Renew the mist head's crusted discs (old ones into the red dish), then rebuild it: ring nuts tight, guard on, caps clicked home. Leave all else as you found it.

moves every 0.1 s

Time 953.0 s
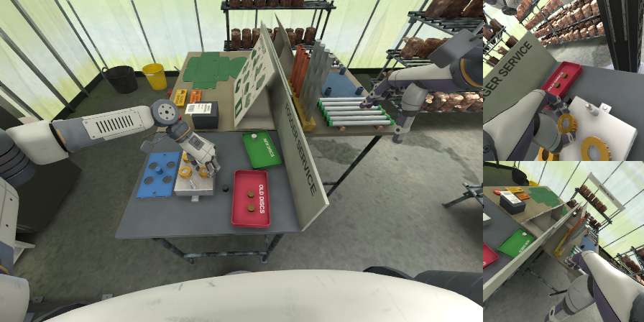C552 R577560325500600500491500600096t515488623i521606624m504606625r487607622l472604602e639548255 L468623335500600500409500542033t516479624i525432626m506432625r490459558l478459552e390558297 E494552

L501500501500539500500
L501500501500523500500r500499499
hold
hold
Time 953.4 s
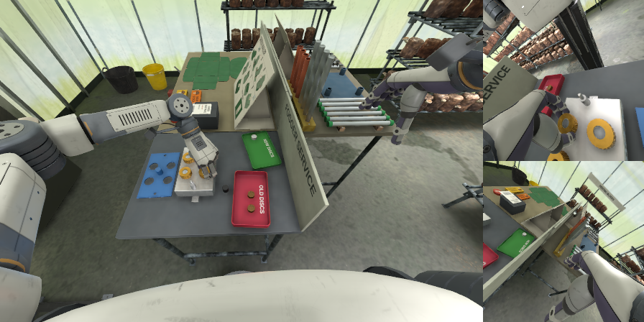C552 R577561325500600500491500600096t515488623i521606624m504606625r487607622l472604602e639548254 L468624335500600500435501576033t516479624i525431626m506432625r490458556l478458551e398560302 E494552

hold
L501500502500518500500e516497510
L501500502501536500500
L501500502501546501500
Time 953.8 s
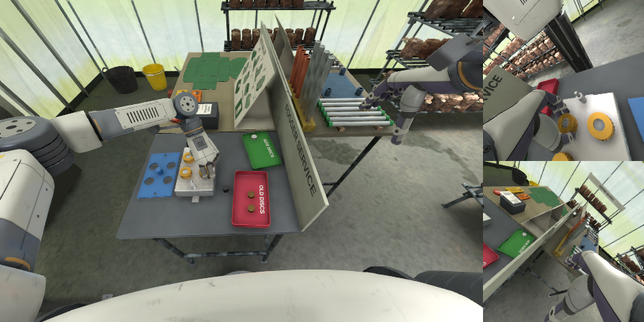C552 R577561325500600500491500600096t515488623i521606624m504606625r487607622l472604602e639548254 L468624335501600500455501589033t517479624i525431626m506432625r490458556l478458551e403560305 E494552

L501500502500544501500e533495516
L501500502500529501500t497466488r499499500
hold
L500500501500503500500t492467488i497521493
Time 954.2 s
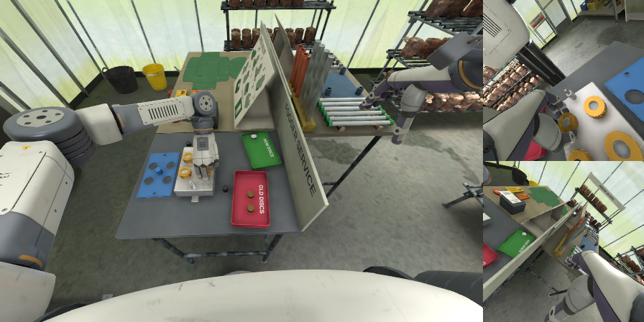C552 R577561325500600500491500600096t515488623i521606624m504606625r487607622l472604602e638548254 L468624335500600500493500600032t521478624i524430626m505432625r490457556l478458551e411558309 E494552

hold
hold
L500500501501512500500t491467488m501515494
L500500501501521500500
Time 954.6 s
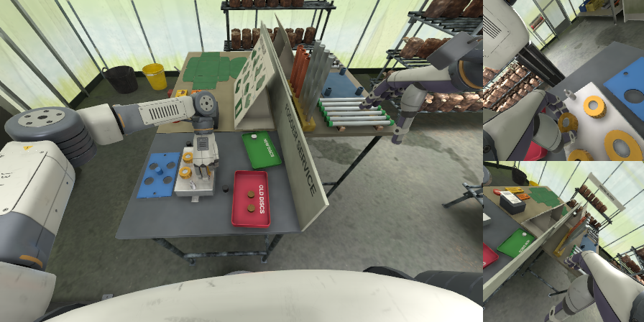C552 R577561325500600500491500600096t515488623i521606624m504606625r487607622l472604602e639548254 L468624335501600499498501600032t521478624i523430626m505432625r489457556l478458551e412559310 E494552

L500500501501517501500t490467488
L500500501500508501500
Lt488467488
hold
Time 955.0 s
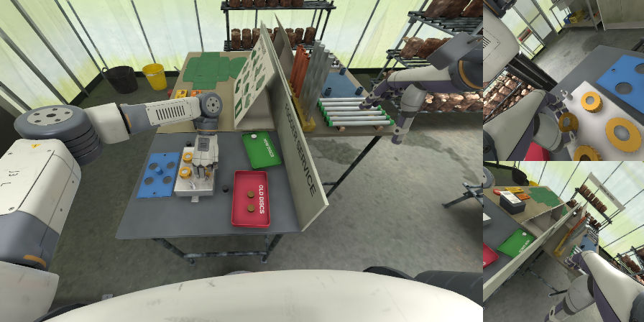C552 R577561325500600500491500600096t515488623i521606624m504606625r487607622l472604602e638548254 L468624335500600499512501599032t521478624i523430626m505432625r489457556l478458551e415558311 E494552

hold
L499500501501501500500t494483496i499511497m501508497
L499500501501500500500t501500500i500501500m500501500
Lt500502500i500498500m500498500
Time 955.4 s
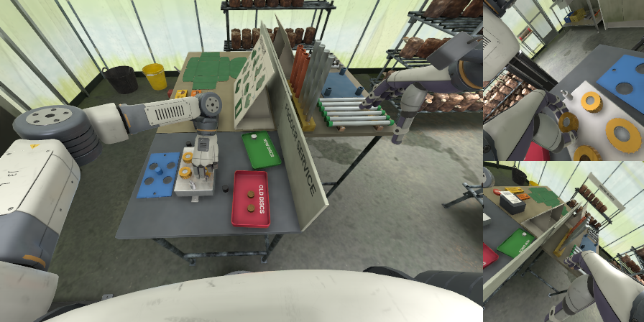C552 R577561325500600500491500600096t515488623i521606624m504606625r487607622l472604602e638548254 L468624335501600500511500599035t522480624i523428626m505432625r489457556l478458551e414558311 E494552

L499500501500498501500t500504500i500496500m500496500
L499500501500493501500t497506500i500494500m500492500r500501502l500501501
L499500501500486500500t496505500i500494499m501492500r500502504l501502505e492500497
L499500500501470500500t495502500i500497499r500501503l500501504
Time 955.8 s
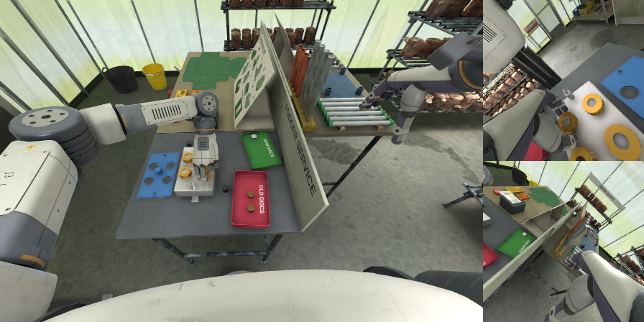C552 R577561325500600500491500600096t515488623i521606624m504606625r487607622l472604602e638548254 L468624335500600500497500600048t519485624i523422625m505423625r490459559l478460554e413559310 E494552

L500500500500455500500i501500500m501498500r500501506l501502504e469502486
L499501500500447500500t498499500i500501500l501501504
L499500500500444500500t499499500r500501505l501501504e457499476
L500500500500444499500t499499500i500501500r500500502
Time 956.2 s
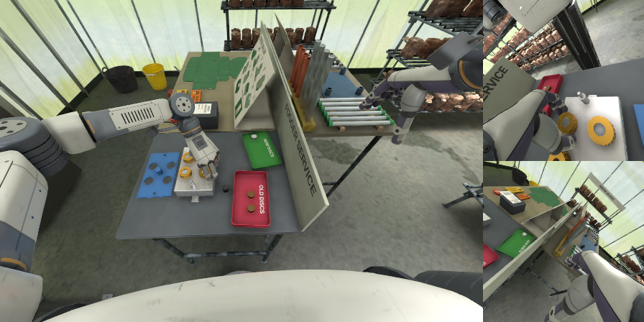C552 R577561325500600500491500600096t515488623i521606624m504606625r487607622l472604602e639548254 L468624335499600500430500571047t516484624i523422625m506422625r490460565l479461558e399559303 E494552

L500499500500444499500r500500502
L500499500500444499500l500500501e461492469
L500499499501447499500
L501499499501465499500
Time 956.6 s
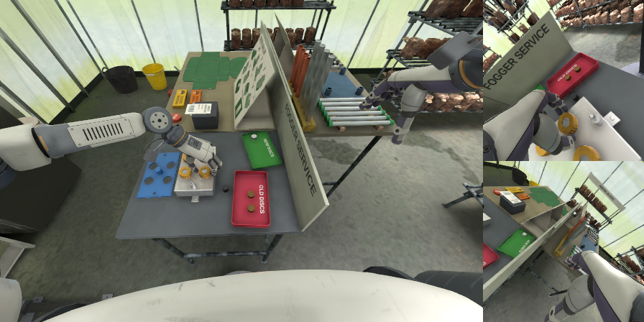C552 R577561325500600500491500600096t515488623i521606624m504606625r487607622l472604602e639548254 L468624335499600500401499512047t515484624i524423625m506422625r490460566l478461559e384556292 E494552

hold
hold
L500501501500500500500
hold
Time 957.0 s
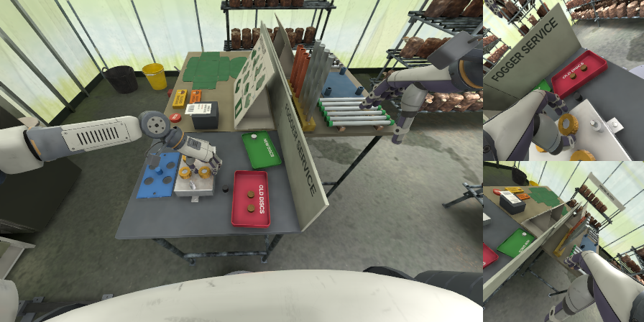C552 R577561325500600500491500600096t515488623i521606624m504606625r487607622l472604602e638548254 L468623335500600500400500500047t515484624i524423625m506422625r490459566l478461560e382555290 E494552

hold
L500500499500501500500t500495500i500505500m500505500
L500500500500502500500
L500500500500503500500i500505500
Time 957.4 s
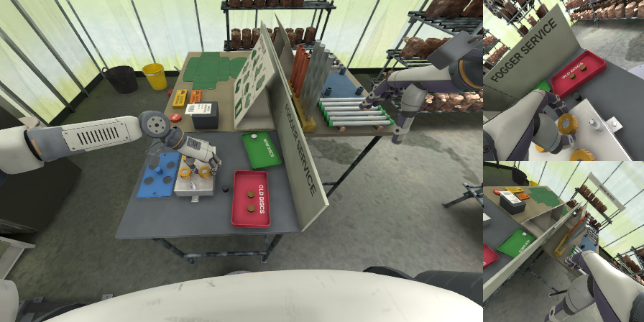C552 R577561325500600500491500600096t515488623i521606624m504606625r487607622l472604602e639548254 L468623335500600500400500501040t515481624i524427625m506426625r490459566l478461560e382556290 E494552

L500500500500503500500t500501500i500505500m500505500
Li500505500
L500500501500506500500i500505500m500504500
L500500501500523501500t500492499i500503499m500502499
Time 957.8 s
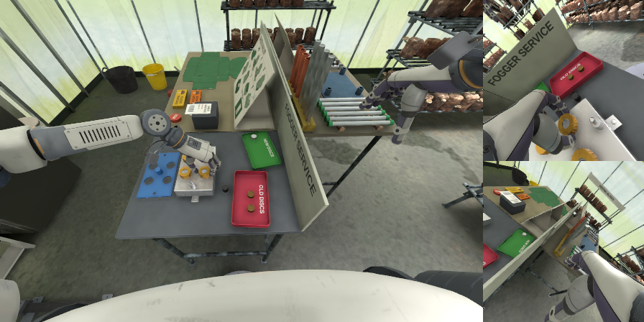C552 R577561325500600500491500600096t515488623i521606624m504606625r487607622l472604602e638548254 L468623335500600500400500509038t515483624i524431626m506430625r490459566l478461560e382556291 E494552

L500500500500538500500t501479496i499509497m500508497r500500498l501499498e522506520
L500500500500531500500t502467491i498516495m500513495r500500497
Lt501468490i498517495m500513495l501499497
L500500499500503500500t498468490i498518495r500500497
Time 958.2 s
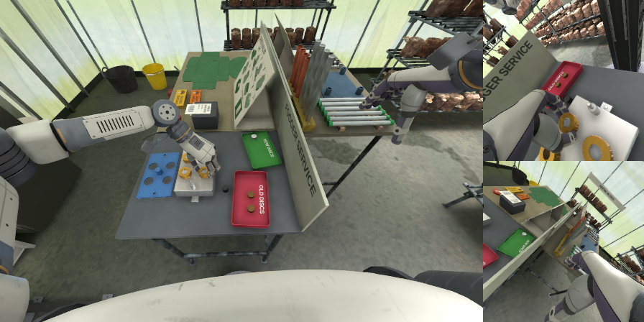C552 R577561325500600500491500600096t515488623i521606624m504606625r487607622l472604602e638548254 L468624335500600500409500542033t519479624i524430625m506432624r490459563l479460557e388558296 E494552

Lt497467488i498519494m500512495r500500497l501500498
Lt497467489l500500498
L500500499500506500500r500500497l500500498
L500500499500516500500
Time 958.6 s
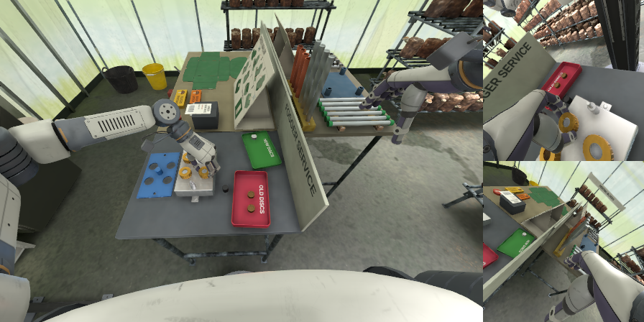C552 R577561325500600500491500600096t515488623i521606624m504606625r487607622l472604602e639548254 L468624335500600500411500546033t520479624i524430625m506432624r490459560l479460554e389558296 E494552

L500500499500519500500t496467488r500499497l500499498
L500500499499512500500
Lt491468489m501511496r500499498l500499498
L499500498500502500500
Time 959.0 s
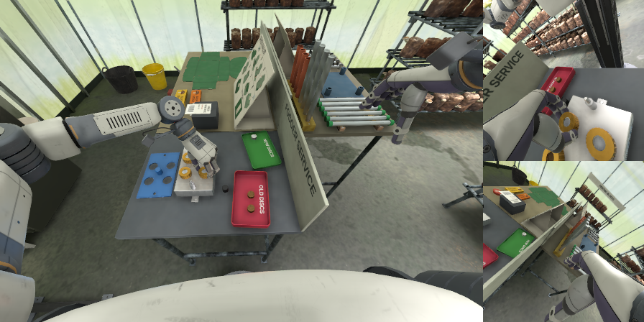C552 R577561325500600500491500600096t515488623i521606624m504606625r487607622l472604602e638548254 L468624335501600500418501557032t523478624i524429625m505433624r490459558l478459552e392559299 E494552

Lt489468489r500499498l500499498
Lt495476493i498515496m501508497r500499499l500499499
Lt496492499i499505499m500503499r500500501l500500501
L499501498t500501500i500499500m500499500
Lt500503500i500497500m500497500
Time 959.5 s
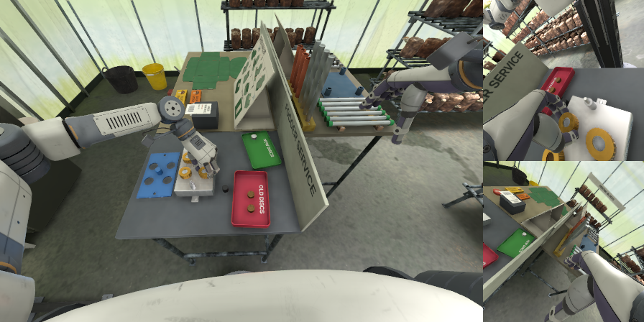C552 R577561325500600500491500600096t515488623i521606624m504606625r487607622l472604602e638548254 L468624335501600500419500558035t523480624i524428625m504432624r490458558l478459552e392559299 E494552

L499500499t500504500i500495500m500495500
L500498500t496508500i500491500m501489500r500500502l501502502
L500496500t494506500i500494500m502488500r500500504l500501503
L500491501t493503500i500497500m502493501r500501503l500500503
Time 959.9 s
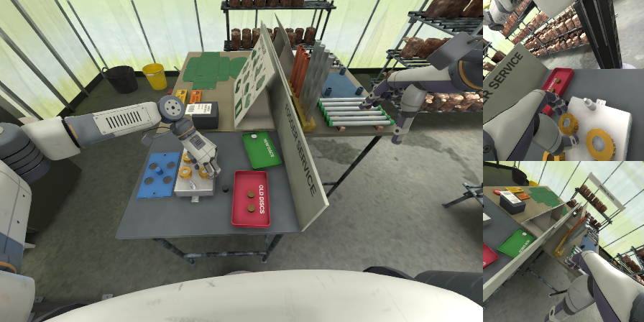C552 R577561325500600500491500600096t515488623i521606624m504606625r487607622l472604602e639548254 L468623335500600500419500559052t519487624i524420625m506420625r490459561l478460555e392559299 E494552

L500487503500502501500t495499500m501499501r500500502l500500503
L500484509500509500500r500500502l500500503
L500485516500517500500r500500502l500500502
L500489522500528500500r500500502l501500502e535495522
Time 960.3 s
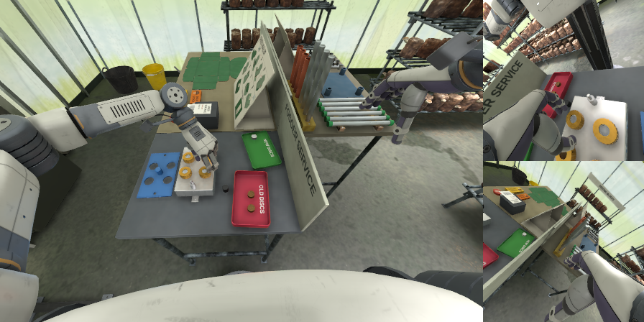C552 R577561325500600500491500600096t515488623i521606624m504606625r487607622l472604602e639548254 L468617339500600500427500568051t515486624i524420625m506420625r490459563l478460558e396557302 E494552

L500495524500535501500r500500502e545495525
L500500525500538501500r500500502e551495525
L500505524500535500500l500501501
L500511520500526500500r500501501
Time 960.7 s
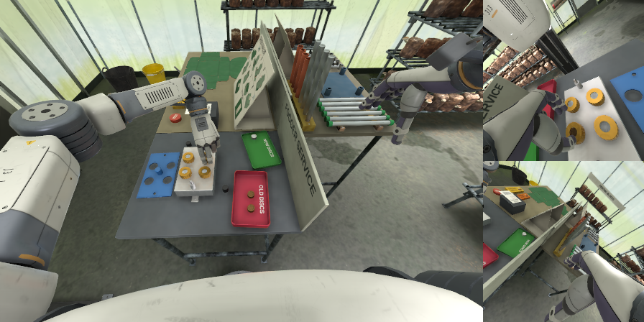C552 R577561325500600500491500600096t515488623i521606624m504606625r487607622l472604602e638548254 L468617349501600500472501596050t515486624i524420625m506421625r490459565l479461559e415556311 E494552

L499516514500516501500r500501501
L499518507501508501500
L499514503
L500509501
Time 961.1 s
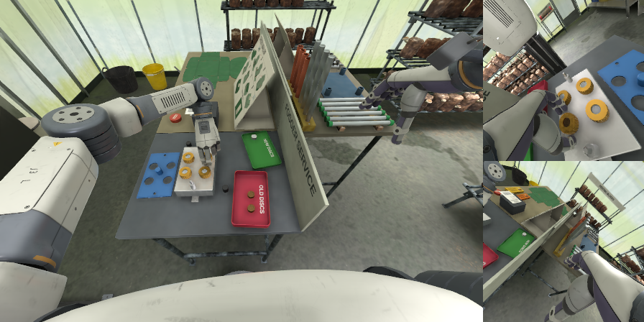C552 R577561325500600500491500600096t515488623i521606624m504606625r487607622l472604602e639548254 L468623352500600500483500598050t515486624i524420625m506421625r490460566l478461560e423559313 E494552

L500503500
hold
hold
L500500500
Lt500495500i500505500m500505500
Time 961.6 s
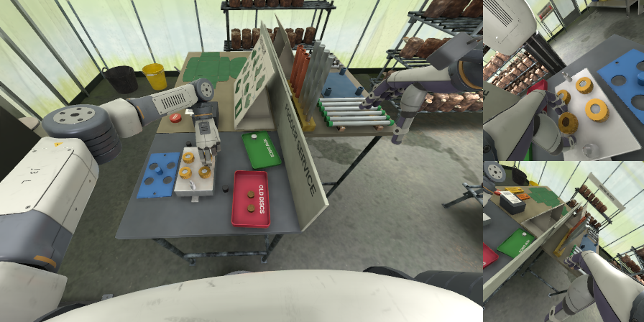C552 R577561325500600500491500600096t515488623i521606624m504606625r487607622l472604602e639548254 L468623352500600500482500598050t515486624i524420625m506421625r490460566l478461560e423560313 E494552

L500500500500498500500
Lt500495500i500505500m500505500
L500500500500497500500t500496500i500505500m500505500
Lt500496500i500505500m500505500
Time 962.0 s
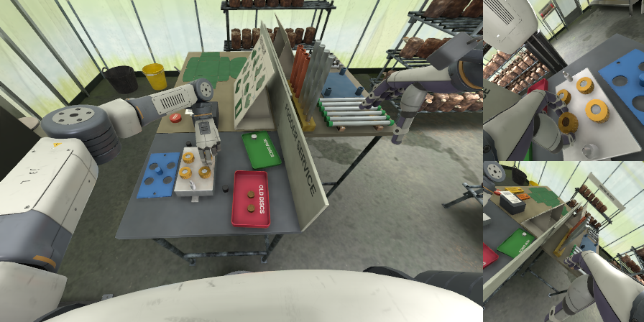C552 R577561325500600500491500600096t515488623i521606624m504606625r487607622l472604602e639548254 L468623352500600500480500598040t515481624i524426625m506426625r490460566l478461560e423560313 E494552

L500500500499498500500i500505500m500505500
L500500500500497500500t499500500i500501500m500501500
L500500500500497500500t501487498i499507499m500506498r500500499l501500499
L500500500500498500500t502473493i498513497m499512496r500500497l501500497
